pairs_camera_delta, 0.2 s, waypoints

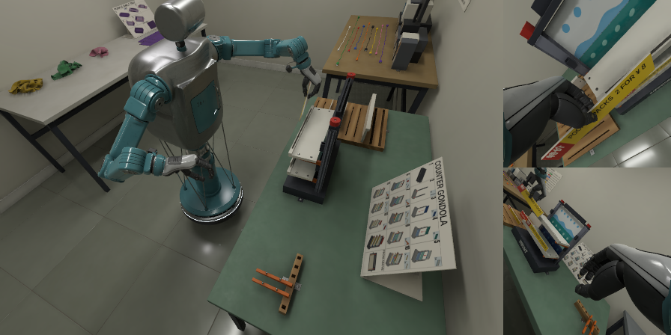R -154 29 767, 54 53 65, 83 -43 -35, 19, tips 15 30 125, 24 64 126, 6 64 125. L 270 -351 1102, -6 55 83, -93 -34 16, 1, tips 16 -38 125, 23 -55 125, 7 -53 126. Base. Camera 1600, -5 -67 -74

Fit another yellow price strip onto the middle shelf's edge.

R: position x=+0 y=+0 z=+0 rotation rx=+0.0 ry=+0.0 rz=-0.2 grip=+1 thumb thumb_x=+0 thumb_y=+0 thumb_z=+0 index index_x=+0 index_y=+0 index_z=+0 middle middle_x=+0 middle_y=-1 middle_z=+0 | L: position x=-18 y=+21 z=-47 rotation rx=+0.7 ry=-0.6 rz=+0.5 grip=-1 thumb thumb_x=-1 thumb_y=-10 thumb_z=-3 index index_x=+0 index_y=+3 index_z=-2 middle middle_x=-1 middle_y=+5 middle_z=-2 | base forward=+0 left=+0 turn_left=+0.0
